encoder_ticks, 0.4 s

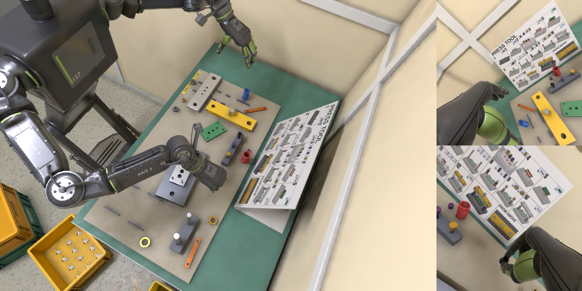R joints 71 25 -75 82 44 -68 49, 612 -78 107, 0 0 -100, 99 17 0, 1, tips 15 36 124, 16 59 126, 7 45 64, -10 42 57, -22 42 52. L joints 63 55 -32 114 60 -101 39, 487 291 293, 0 0 -100, -100 0 0, 96, tips 15 12 123, 21 -106 124, 4 -106 125, -13 -107 122, -28 -104 102. Torso joints 474. Base. Camera 719 -380 972, -16 44 -88, 89 46 7
2850,2333,1200,2982,2551,1273,2603,1,15,36,124,16,59,126,7,45,64,-10,42,57,-22,42,52,2761,2670,1686,3346,2735,897,2488,96,15,12,123,21,-106,124,4,-106,125,-13,-107,122,-28,-104,102,474,0,0,2048

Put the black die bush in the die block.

2823,2400,1193,3193,2502,1167,2741,1,17,51,119,19,43,120,7,45,63,-10,43,56,-21,42,52,2761,2670,1686,3346,2735,897,2488,96,15,12,123,21,-106,124,4,-106,125,-13,-107,122,-28,-104,102,474,0,0,2048
